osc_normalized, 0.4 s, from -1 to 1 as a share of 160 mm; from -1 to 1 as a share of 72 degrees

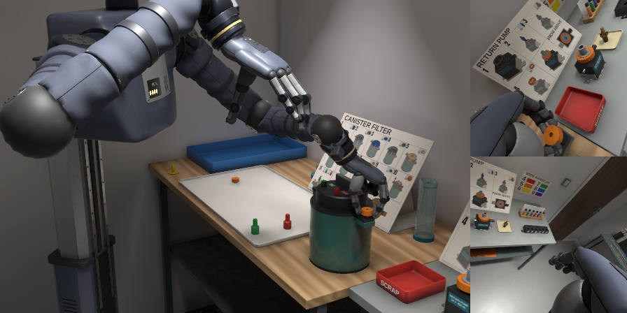R 448 -278 1362, 0 0 -100, 100 0 0, 96, tips 15 -12 123, 21 106 124, 4 106 125, -13 107 122, -28 104 102. L 584 170 1037, 0 0 -100, -98 -20 0, 20, tips 16 -28 124, 24 -64 125, 6 -62 124, -10 -40 59, -21 -40 53. Base. Camera 667 -1116 1578, -29 91 -31, 95 31 -1

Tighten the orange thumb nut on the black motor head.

[0.000, 0.000, 0.000, 0.000, 0.000, 0.000, -1.00, 0.000, 0.000, 0.000, 0.000, 0.000, 0.000, 0.000, 0.000, 0.000, 0.000, 0.000, 0.000, 0.000, 0.000, 0.000, 0.000, -0.002, -0.001, 0.002, 0.002, -0.570, 0.89, -0.006, -0.003, 0.001, 0.000, 0.000, 0.000, 0.000, 0.000, 0.000, 0.000, -0.006, -0.008, -0.001, -0.004, -0.007, 0.000, 0.000, 0.000]
